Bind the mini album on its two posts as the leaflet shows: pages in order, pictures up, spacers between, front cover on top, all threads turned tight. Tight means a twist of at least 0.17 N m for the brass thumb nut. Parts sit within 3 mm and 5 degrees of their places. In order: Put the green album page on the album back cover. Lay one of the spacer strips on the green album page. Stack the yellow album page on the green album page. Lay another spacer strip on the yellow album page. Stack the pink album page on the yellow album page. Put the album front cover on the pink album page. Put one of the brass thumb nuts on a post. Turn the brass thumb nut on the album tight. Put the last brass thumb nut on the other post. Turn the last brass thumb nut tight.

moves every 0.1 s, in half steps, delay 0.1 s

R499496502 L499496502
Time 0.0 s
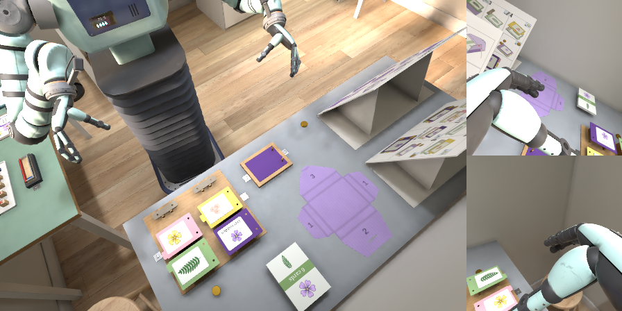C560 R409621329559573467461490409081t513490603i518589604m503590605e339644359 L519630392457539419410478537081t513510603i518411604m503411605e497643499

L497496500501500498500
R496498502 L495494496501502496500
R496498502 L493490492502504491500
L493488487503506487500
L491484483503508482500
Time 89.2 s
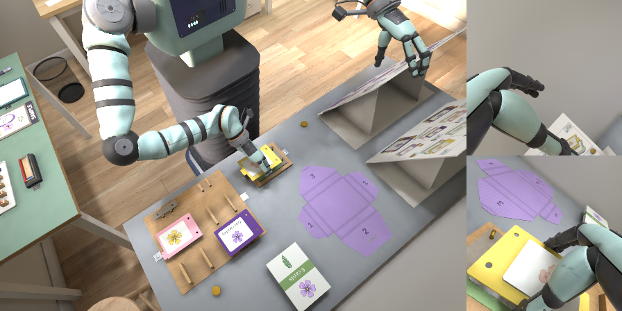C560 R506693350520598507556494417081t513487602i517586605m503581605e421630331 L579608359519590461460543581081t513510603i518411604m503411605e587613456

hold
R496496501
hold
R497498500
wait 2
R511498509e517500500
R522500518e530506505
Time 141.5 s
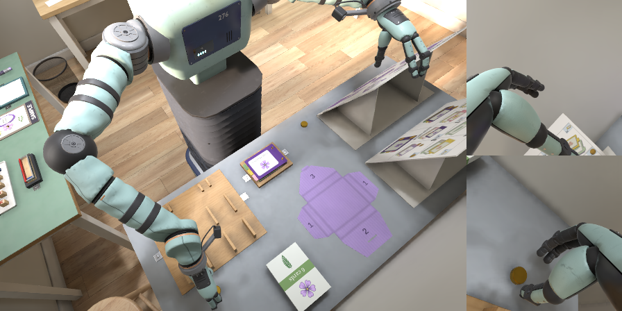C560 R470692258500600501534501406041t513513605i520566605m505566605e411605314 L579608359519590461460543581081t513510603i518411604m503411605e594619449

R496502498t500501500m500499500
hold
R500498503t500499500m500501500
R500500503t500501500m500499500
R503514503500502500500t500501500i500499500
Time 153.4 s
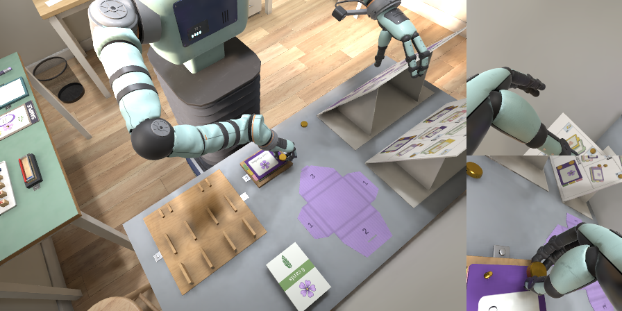C560 R525696356500600500600500491017t513522605i520552606m505553605e448612324 L579608359519590461460543581081t513510603i520412605m505411605e590615453

R497500500500544500500 Lt500488501i500512500m500512500
R497500500500554500500e505538517 Li500511500m500512500
R497500500499558501500 Lt500494499i500511500m500512500
R497498500497558500500 Lt500497498i500504500m500511500
R497498500499548499500 Lt500493499i500505500m500505500
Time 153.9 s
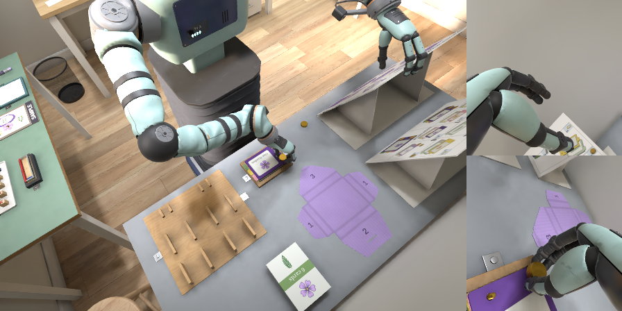C560 R525696356500600501587500451017t512523605i520552606m505553606e449621328 L579608359519590461460543581053t513496605i520431606m505428605e590615454

R497500500499536499500t501507498m500495498 Lt500498500i500501500m500501500
R497500500500520500500t500502500i500499500m500498500 Lt500491500i500507499m500504499
R497498500500508500500t500499500i500501500m500501500 Lt500499500i500501500m500502500
Rt500499500i500502500m500502500 Lt500496500
Rt500499500i500502500m500502500 Lt500493499i500502500m500503500
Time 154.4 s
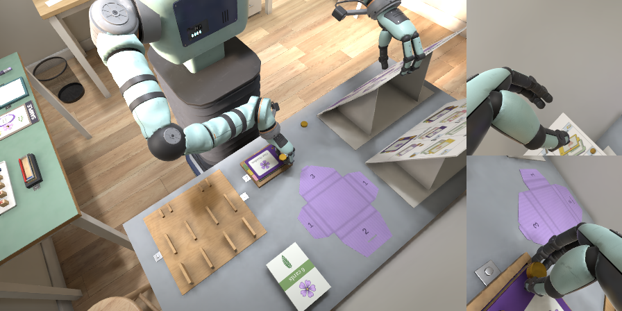C560 R525696356500600500570500429019t512521606i521552606m505554606e450627331 L579608359519590461460543581039t513488605i520438605m505436605e590615453

Rt500498500i500503500m500503500 Lt501482497i499508499m500509498
Rt500495500i500507500m500505500 Lt500498500i500501500m500501500
Rt501494499i500509499m500507499 Li500497500m500497500
Rt501496499
Rt501499499
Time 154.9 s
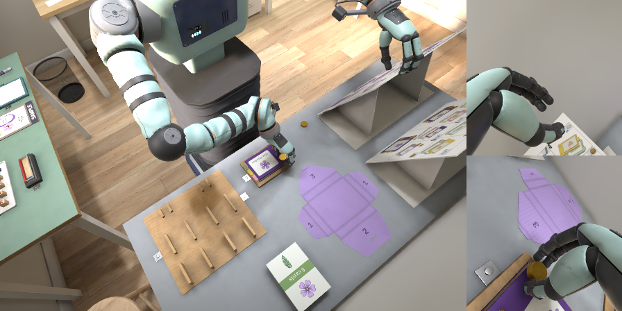C560 R525696356500600500570500429029t512517605i521559606m505559606e450627332 L579608359519590461460543581030t513481604i519439605m505439605e590615454

hold
Ri499500500 Lt500501500
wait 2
R497494500
R496482501e504486493
R494468500500498500500
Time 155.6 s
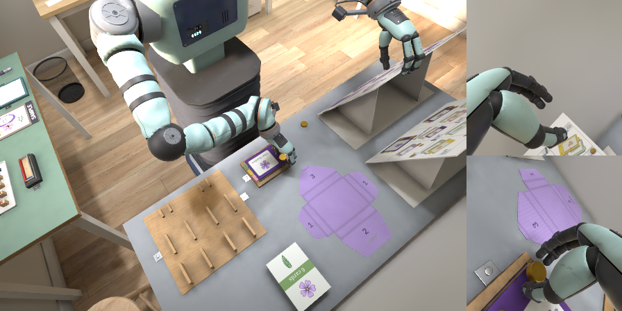C560 R525695356500600500570500429034t513516604i520563605m505563605e450627331 L579608359519590461460543581036t513485604i520436605m505436605e590615454

R492470500500490497500
R487480498499482493500
R483488497497474491500
R482492495497470489500 L494498500
R480494494499466487500 L492506500501498501500
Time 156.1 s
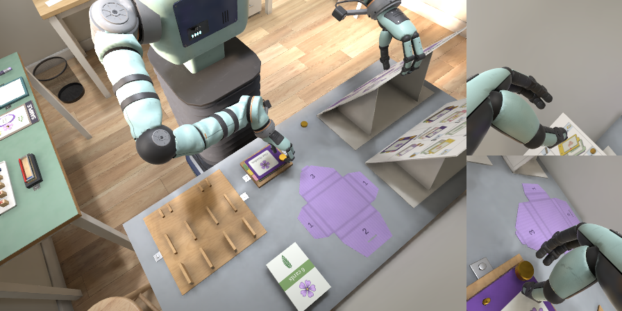C560 R523690355506600499581495441034t513516604i520563605m505563605e446622327 L579608359519590461460543581036t513485604i520436605m505436605e590615453

R476496495499466487500e458476479 L484518501
R476494495499466487500e459476481 L476534501504496502500
R479494495499466487500 L469550502507494504500
R479494495499466487500 L459568500510492507500
R478494494499466487500 L452580502511490509500
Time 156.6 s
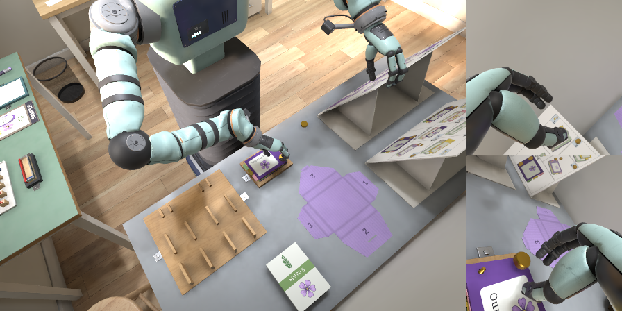C560 R518689354518598501594484470034t513516604i520563605m505563605e434617322 L574618359518592466456539581037t513485604i520436605m505436605e588619452

R478496494500466489500 L448588503513488507500
R479496495500466489500 L446592501513488507500
R479494495499466487500 L446592501511490509500
R478494494499466487500 L446590501511490509500
R480494494499466487500 L446590501513488507500
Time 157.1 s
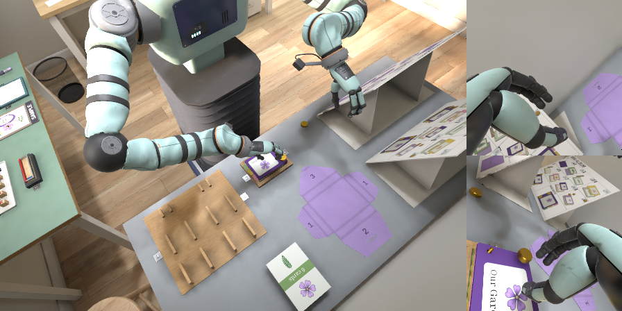C560 R512688352527596507596472501034t513516604i520563605m505563605e423614319 L560644360513597477445526579037t513485604i520436605m505436605e581633447

R480494494499466487500 L448592503513488507500
R479496495499466487500 L448592503511490509500
R480494497500466489500 L448592503511490509500e455542490
R482496495499470490500 L448592503511488509500e454538489
R485496495499474490500 L446588501511488509500e452538487
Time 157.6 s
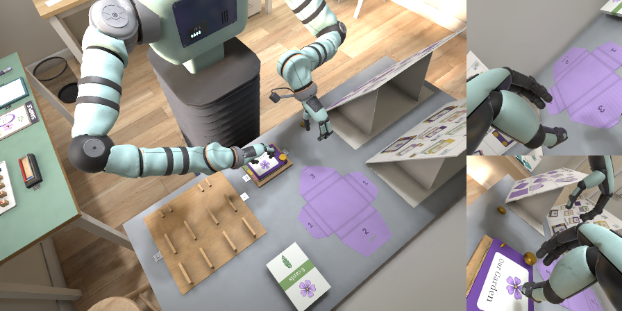C560 R507687350535593516587462532034t513516604i520563605m505563605e414615320 L545670360507599490435513575037t513485604i520436605m505436605e569647443

R487496498499480493500 L442580503511490509500e451536486
R492496500500486497500 L443568504511490509500e451532486
R496496498500490497500 L450548503508492506500
R499496501500494497500 L462530503504496504500
L479514504
